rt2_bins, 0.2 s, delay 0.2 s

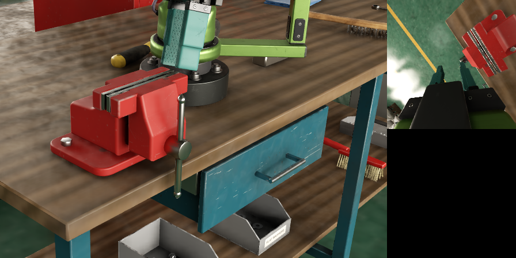R 353 -35 966, 30 -15 -94, -92 -32 -24, 41. Camera 1153 -93 1246, -90 9 -43, 8 100 5

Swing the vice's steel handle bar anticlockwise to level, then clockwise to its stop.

0 124 139 124 102 126 139 145
